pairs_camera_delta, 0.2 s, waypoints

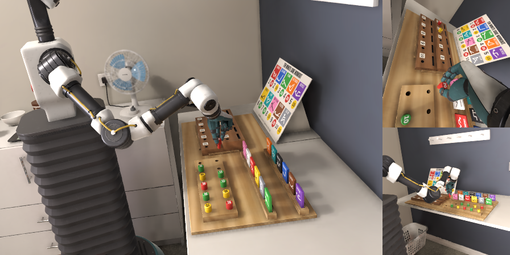R 103 41 1275, 13 91 39, 44 -40 80, 14, tips 15 31 125, 24 60 125, 7 60 126, -10 40 61, -21 39 55. Base. Camera 1574, -12 -91 -39

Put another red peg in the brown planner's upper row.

position x=+19 y=-43 z=+95 rotation rx=+0.3 ry=-0.3 rz=+0.6 grip=-13 thumb thumb_x=+0 thumb_y=+8 thumb_z=-2 index index_x=-1 index_y=-3 index_z=-1 middle middle_x=+0 middle_y=-5 middle_z=-2 ring ring_x=+0 ring_y=+1 ring_z=-3 little little_x=+0 little_y=+1 little_z=-2 | base forward=+0 left=+1 turn_left=+0.0
